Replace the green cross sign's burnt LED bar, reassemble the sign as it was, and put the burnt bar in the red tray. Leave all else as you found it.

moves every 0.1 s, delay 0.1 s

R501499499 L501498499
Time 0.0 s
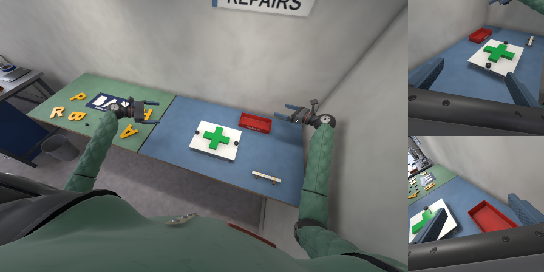C554 R608654410434528570574511566110e602672257 L435656406594527521515522404110e365659270

B500502499
L501499498 B500506498
B501511496
B502517494
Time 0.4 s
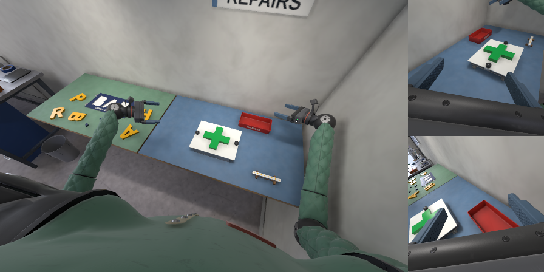C554 R608654411434527570574511566110e601672258 L434656406594527521515522404110e364659270

R498498499 B502523492
B502528490
B503533488
B503537487
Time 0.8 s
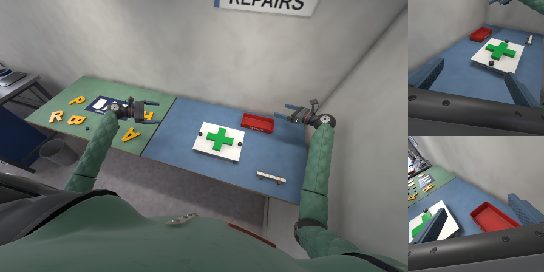C554 R608654410434528570574511566110e602672258 L435656406594527521515522404110e365659270

B503542486
B504545484
B504548483
B504552482
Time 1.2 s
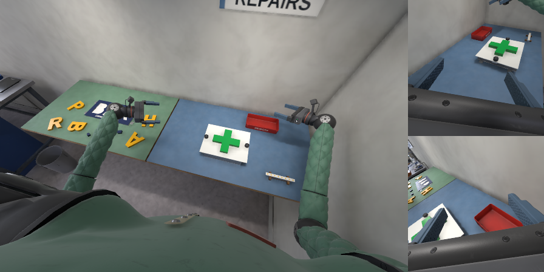C554 R608654410434528570574511566110e602672258 L435656406594527521515522404110e365659270

B505555481
B505557480
B505556480
B505557479
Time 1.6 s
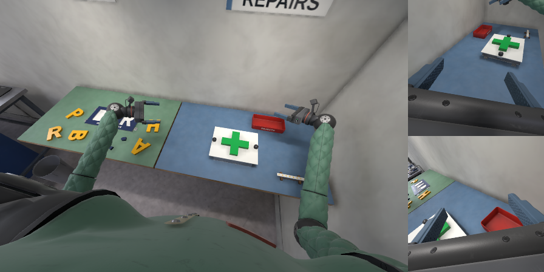C554 R608654410434528570574511566110e602672258 L435656406594527521515522404110e365659270

B505557480
B505557480
B505555481
B505552482
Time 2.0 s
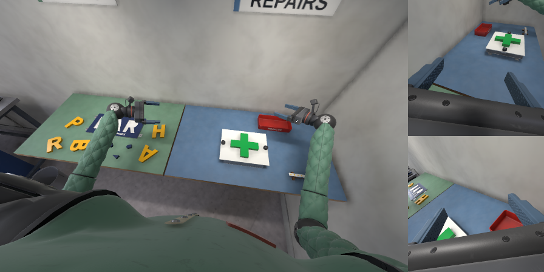C554 R608654410434528570574511566110e602672257 L435656406594527521515522404110e366659270

B504550482
B504546483
B504543485
B503538487
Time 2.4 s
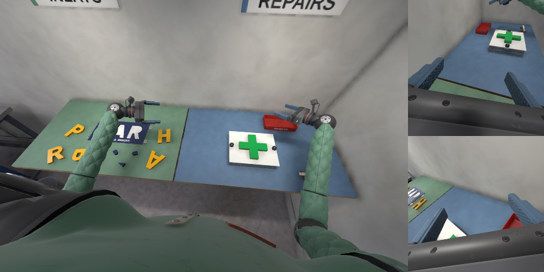C554 R609654410434528570574511566110e603672257 L436656405594527521515522404110e366659270

B503534488
B503530489
B502525491
B501519493
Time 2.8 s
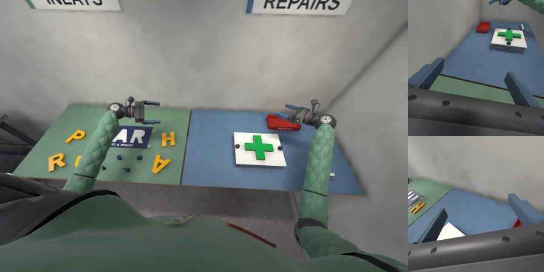C554 R609654410434528570574511566110e603672257 L436656405594527521515522404110e366659269

B501513495
B501508497
hold
L501498499
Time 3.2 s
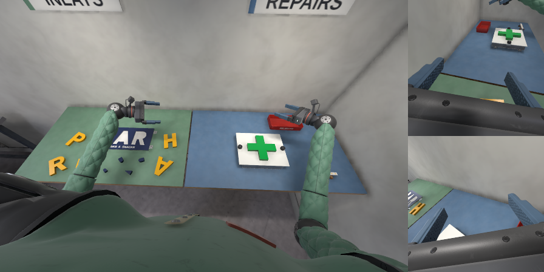C554 R609654410434528570574511566110e603672257 L436656405594527521515522404110e366659270

hold
hold
hold
R500500497498500498500 L510502496506502507500
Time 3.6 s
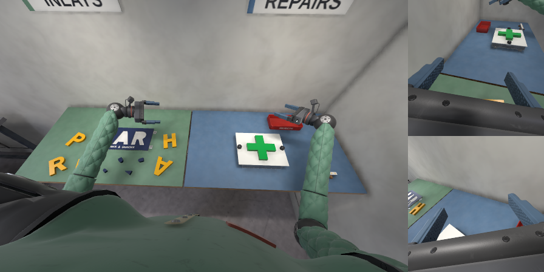C554 R608654410434528570574511566110e602672257 L435656406594527521515522404110e365659270

R501503496496500496500 L523506493512505515500
R503505494495500495500 L536510489518510522500
R504506493494500494500 L544513487523515527460
R504507491492500492500 L549515486527521531460
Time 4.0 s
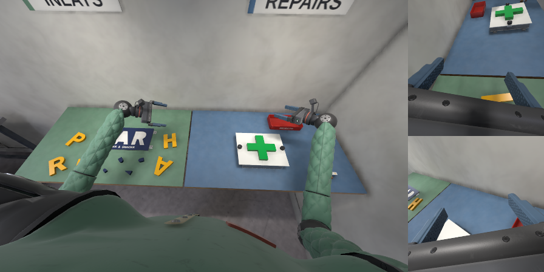C554 R609656408437538567575510565110e607671256 L450661402585550518491548413110e362655274

R504508490490500491500 L550515485529525531460
R503509490489500490500 L551515485529530530460
R503509489489500490460 L549514485526534528468
R504510488489500490460 L548513486525537526500
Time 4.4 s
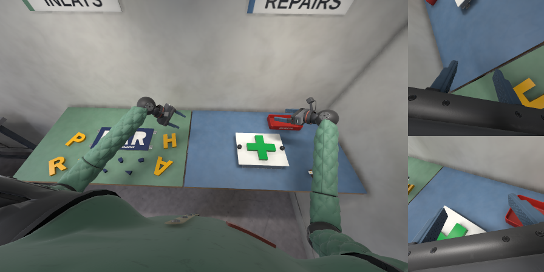C554 R609660404444557560577509563109e614668254 L471669396562577513435560454050e360649291

R504510488489500490460 L548512485523540524500
R504509487490500490463 L546511486520542522500
R504509487490499490500 L545510487518544519500
R505510487489499490500 L544510486516546517500
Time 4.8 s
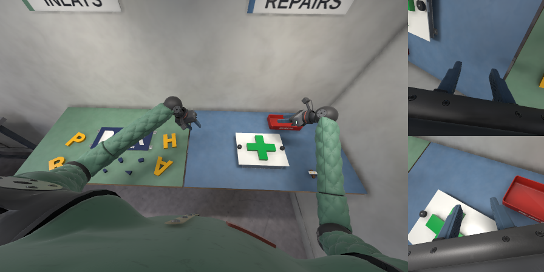C554 R611665399454573550578507562050e621665253 L491674390540591508410537524050e369645312

R504510486489500490500 L542510487515546516500
R504510485489500489500 L541509488513547514500
R504510485489500489500 L540508487511548513500
R504511484489500490500 L540508488509550512500
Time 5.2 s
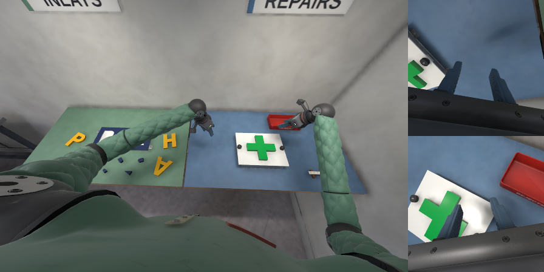C554 R613671393467587536579505561050e627661253 L510679385523597505446508584050e383641330

R504511484490499491500 L538508489507549511500
R504511483490499490500 L538508489506550509500
R505512482489500489500 L538507489505551508500
R504514480489500489500 L536506489504551507500
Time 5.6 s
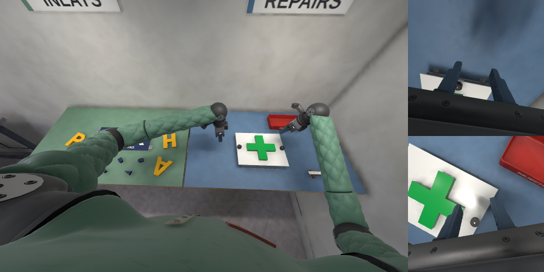C554 R615677386481596521579503561050e631658252 L527684380510599502520496598050e399635346

R505515479489499490500 L535506489503551506500
R505516478490499491500 L535507489502552505500
R504516478491499492500 L534507491501550504500
R503515479493499493500e507496498 L532506491501549503500
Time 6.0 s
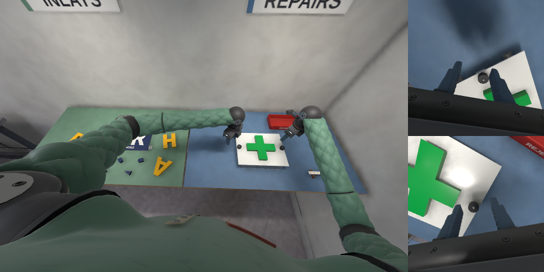C554 R617685377494600506579501562050e634657250 L542688376503600500583498556050e416627357

R504511482495500495500 L528504492501545502500
R502508486497500497500 L522503493500534501500
R500506491498499498500 L515502495500523501500
R499503495 L506500497500512500500
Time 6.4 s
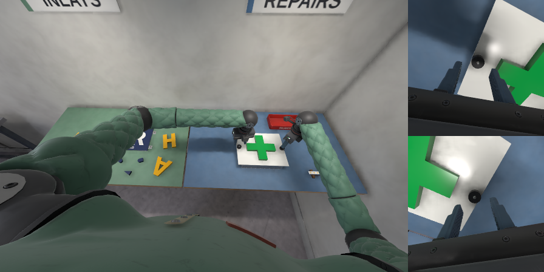C554 R618689371500600500578500562050e635656247 L552690374500600500600500505050e427622363

hold
R499498499
hold
hold
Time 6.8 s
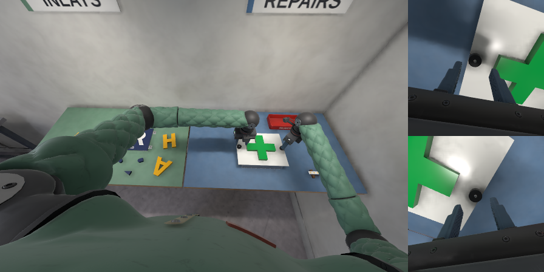C554 R619690371500600500578500562050e636656247 L553690373500600500600500502050e427621363

hold
R499498499 L499498499
R498497498 L498497499
hold
hold
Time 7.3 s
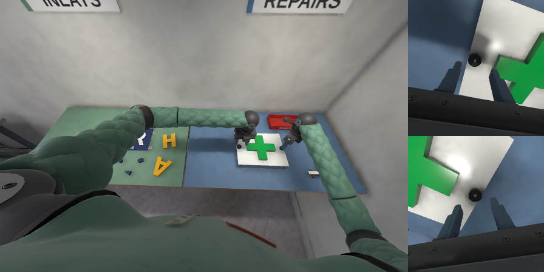C554 R618690370500600500578500562050e636656246 L553689373500600500600500502050e427621363

hold
R498505502 L498506500
R497513504 L497514501
R496516503 L497517501
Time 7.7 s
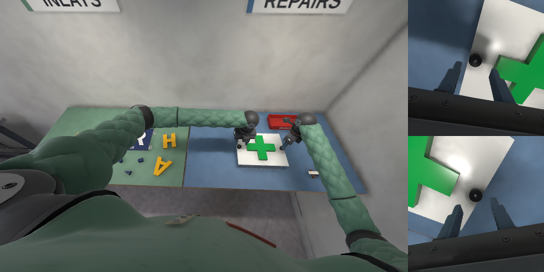C554 R618692371500600500578500562050e635657247 L552692374500600500600500502050e427623362

R497516501 L498516500
R498514499 L499515499500500500500
R499511499 L499512499
R499506499 L499506499500500500500
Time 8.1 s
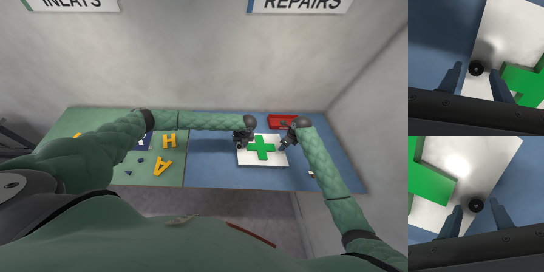C554 R617699372500600500578500562050e633658246 L552699374500600500600500502050e428625360

L499501499
hold
R499498500500500500467 L498499499500500500467
hold
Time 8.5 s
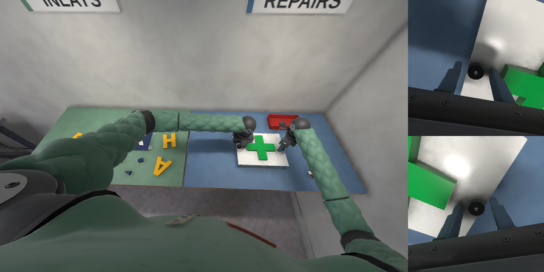C554 R617700372500600500578500562050e633658246 L552700374500600500600500502050e428625360

hold
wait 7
L498498500
hold
hold
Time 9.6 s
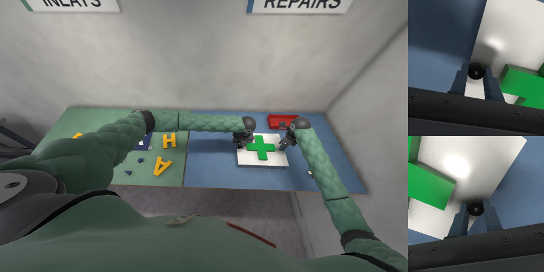C554 R617700372500600500578500562026e632658246 L552700374500600500600500502027e428625360

R499498499500483500500e512489507 L498498500500483500500
R499498499500465500500 L498498500500464500500
R499498499500452499500 L498498499500452500500
R499498499500444499500 L498498499500444500500
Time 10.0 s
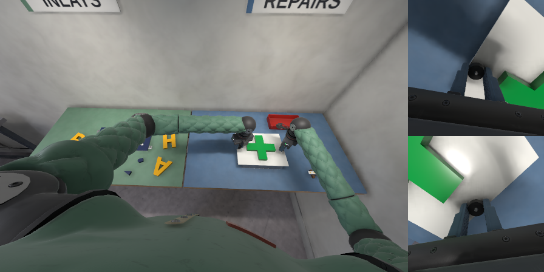C554 R617700372500600500543500590026e641652247 L552701374500600500589500545027e427631356

R499498499500442500500e529472512 L498498499500441500500
R500498499500441500500 L498498499500441500500
R500498499500441499500 L498498499500441500500
R500498500501440499500 L497498499500440500500
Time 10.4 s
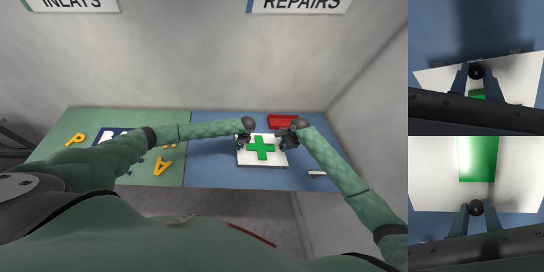C554 R617700372500600500458500591026e652640250 L552700374500600500522500598027e428643345

R499498500501440500500 L497498499500440500500
R499498500500441500500 L498498499499441500500
R499498500501440500500 L498498499499440500500
R499498500501441500500e513478514 L498498499499441500500
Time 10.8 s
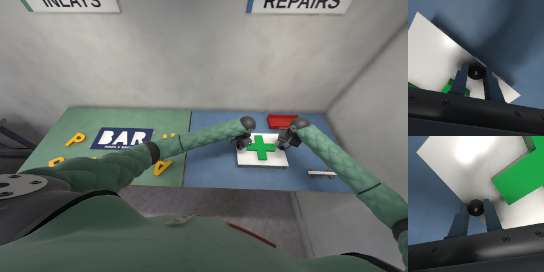C554 R617700372500600500403500524026e660630254 L552700375500600500438500578027e432656332

R499498500501442500500 L498498499500442500500
R499498500500443500500 L498498499500442500500e523522467
R498498500500443500500 L498498499500443499500
R498498500501444500500 L498498499500444499500
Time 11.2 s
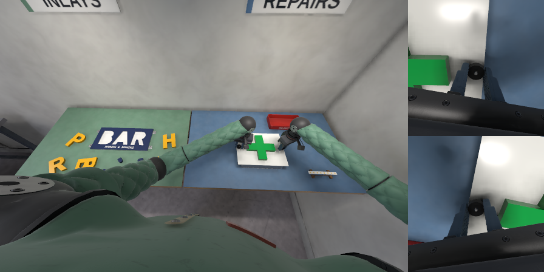C554 R617700372500600499419500441026e665622257 L551700375500600500400500503027e440666317

R498498500501444500500 L498498499500444500500
R498498500500443500500 L498497499500443499500e534515464
R498498500500444500500 L498497499500443499500
R497498500500444500500 L498497499500443499500
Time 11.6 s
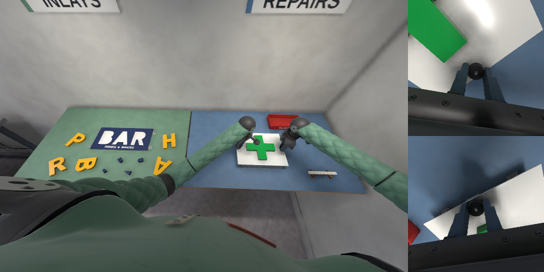C554 R617700372500600500491500400026e668615261 L551700375500600500432500427027e453673299

R498498499500447500500 L499497499500447500500e539506467
R498498499500450500500 L499498498500450500500e531502477
R497498499500453500500 L499498499500452499500e522499487
R497498499500455500500 L499498499500454499500e512498497
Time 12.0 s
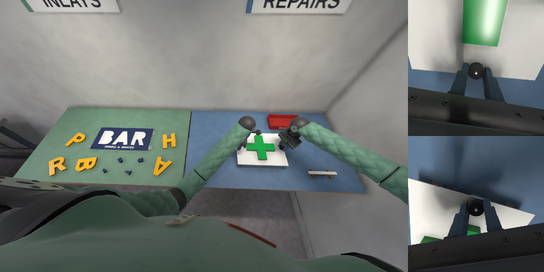C554 R617700372500600500563500422026e670610263 L551700375500600500503500400026e464676287

R497498499500458500500 L499498499500458500500e507498503
R497498499500468500500 L499498499500468500500e504498506
R498498499500480500511 L499498500500480500511e502498508
R498498499500490500500 L499498500500490500500
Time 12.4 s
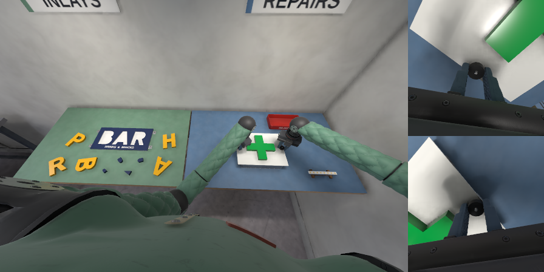C554 R617700372500600500592499461026e671607265 L551700374500600500549500413026e464676287

hold
hold
R499498499500505500500 L499498499500505500500
R499498499500523500500 L499498499500523500500e486495522
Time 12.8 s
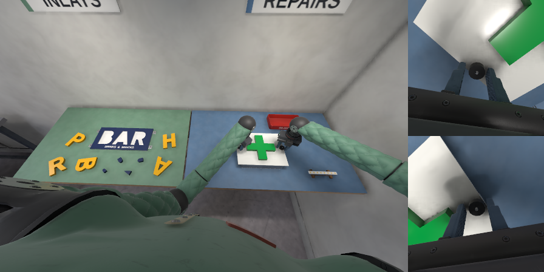C554 R617700372500600500592500460037e671607265 L551700375499600500549500413037e464676288

R499498499500542500500 L499498499500542500500
R499498499500552500500 L498499500500553499500e469489542
R499498499500554500500 L499499499500555499500
R499498499500556500500 L498498500500556500500e472484545
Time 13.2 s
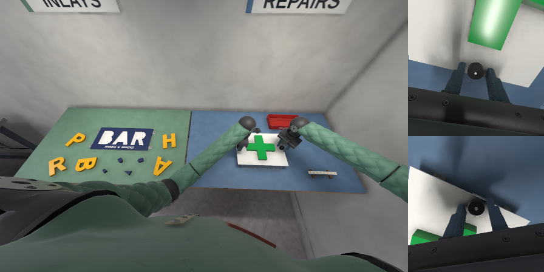C554 R617700372500600499543500410037e670612262 L551700374500600501480501402037e450673302

R499499499501557500500 L499498499499557500500
R499499499500555499500e492514499 L499498499499556499500e478479543
R499498499500557499500 L499498499499557499500
R499498500500557500500 L499498500499557500500
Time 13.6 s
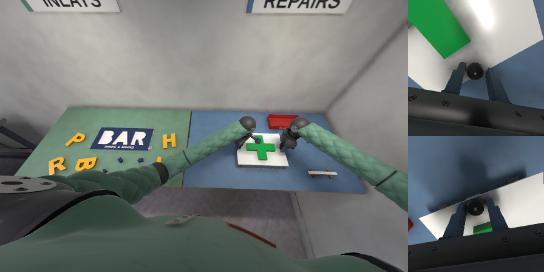C554 R617700372500600500461500408037e668617259 L551700374500600500413500451037e438664319

R499499498500557500500 L499498500499557500500e486474540
R499498499500556500500 L499498500500556499500
R498498500500555500500 L499498499500556499500
R499499499500556500500 L499498499499557500500
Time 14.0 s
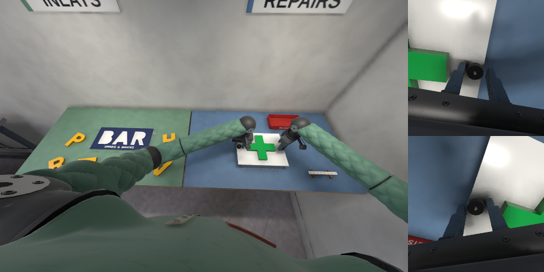C554 R617700372499600500405499470037e664625256 L552700374500600501406500535037e431653335

R500499499500555499500e487517498 L499498499499555500500e496471532
R499498499500556500500 L499498499499555500500
R499498499500558500500 L499498500500557500500
R498499499500559500500 L500499499500558499500
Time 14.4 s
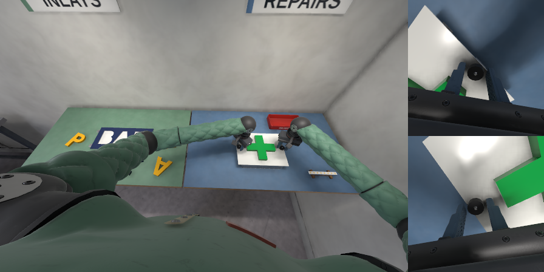C554 R617700372499600500416500554037e659633252 L552700374500600500465500594037e428641347

R498498499500558499500 L499498499499558500500
R499498499500558499500 L499498499499558500500
R499499499500558500500e477524499 L499498500500558500500e504471523
R499499499500558500500 L499498499500559500500
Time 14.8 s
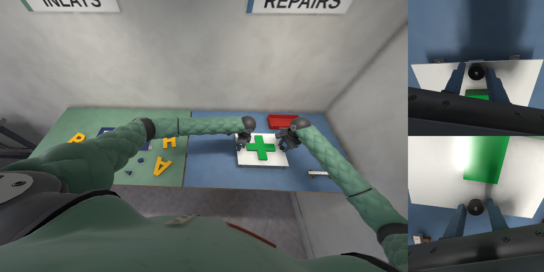C554 R617700372500600500477500597037e652641250 L552700374500600500540500591037e427633355

R499498499500559499500 L499498499500559500500
R499498499500557499500 L499499499499556500500
R499498500500553499500e468524503 L498498500499553500500
R498499499500540499480 L499497500500540500480
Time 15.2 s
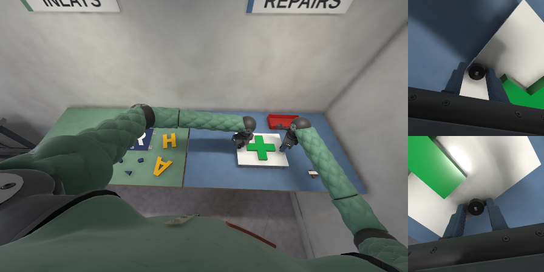C554 R617700372500600500567501574037e637655247 L552700374499600500598501518037e429618365

R499499499500518499500 L499498499500519499500
hold
R499498500500500500500
hold
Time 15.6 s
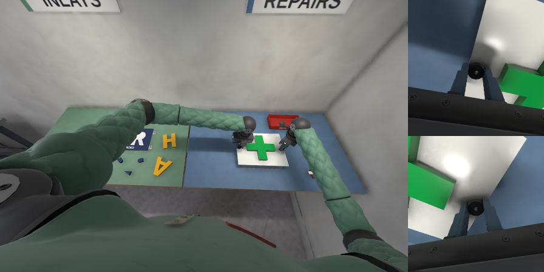C554 R617700372500600500579500562026e634657247 L552700374500600500600500501026e429616366

hold
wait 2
R498498499501483500500 L498498500500482500500
R498497500501464500500 L498498500500463500500
R499497499500452500500e528476510 L498498500500451500500
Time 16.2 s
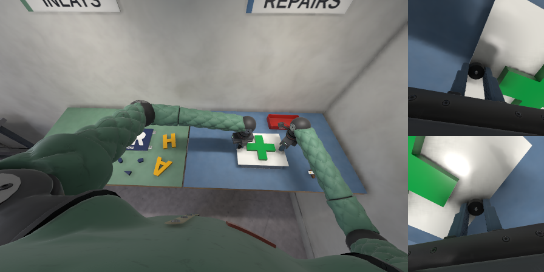C554 R617700372500600500560500580026e638654247 L552700374500600500596500528026e428620364

R498497499500445500500 L498498500500445500500
R498497499500442500500 L498498500500443500500e503524484
R498497499500440500500 L497498499500441500500
R498497499500441500500 L497498499500440500500
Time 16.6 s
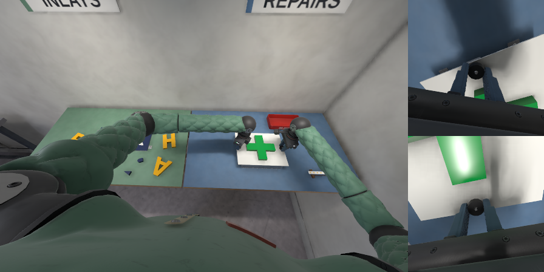C554 R617700372500600500478500598026e651642250 L552700374500600500543500590026e426630357

R498497499500441500500 L497498499500440500500
R498497499500442500500e517476514 L497498499500442500500
R498497499500442500500 L497498499500442500500
R498497499500442500500 L497498499500442500500e511526476
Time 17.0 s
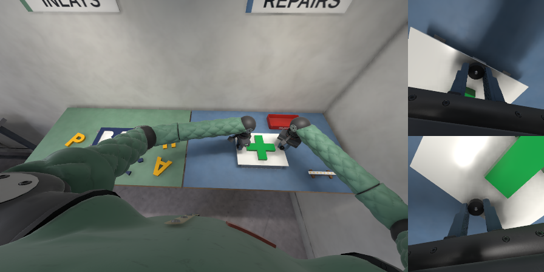C554 R617700372500600500410500544026e659631253 L551700374500600500456500590026e427643346

R498497499500442500500 L498498499499441500500
R498497499500443500500 L498498498499442500500
R498497499500443500500 L498498498500443500500
R498497499500443500500 L498498498500443500500e518523470
